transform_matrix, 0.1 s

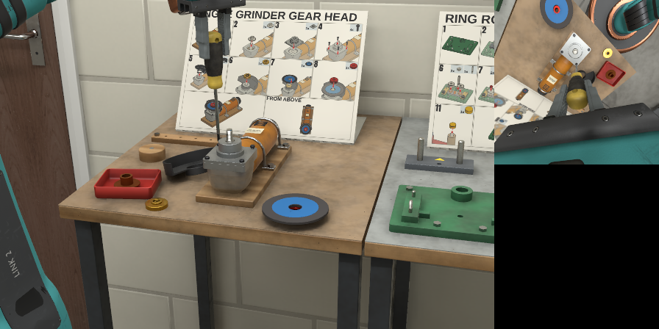R 412 -231 265, 0 0 -100, -63 78 0, 31. Camera -780 -347 532, 92 5 -38, 4 -100 -3
matrix: -0.778 -0.628 0.004 0.412 -0.628 0.778 0.001 -0.231 -0.004 -0.001 -1.000 0.265; gripper: 0.031

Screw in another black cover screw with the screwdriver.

matrix: -0.285 -0.959 0.001 0.411 -0.958 0.285 0.003 -0.231 -0.004 0.000 -1.000 0.266; gripper: 0.022
